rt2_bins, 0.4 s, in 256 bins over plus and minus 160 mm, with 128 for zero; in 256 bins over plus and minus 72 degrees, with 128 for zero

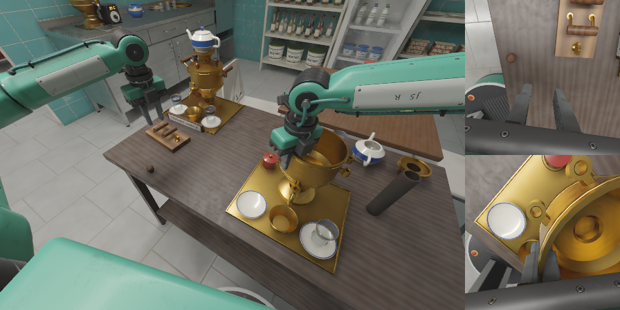R 493 -32 897, 1 0 -100, 64 -77 0, 3. L 558 402 922, 0 0 -100, 86 -50 0, 30. Base. Head 15 46. Camera 134 23 1278, 67 18 -72, 26 -96 0

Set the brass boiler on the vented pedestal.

0 128 128 119 128 128 128 255 128 128 128 128 128 128 185 128 128 128 128 128
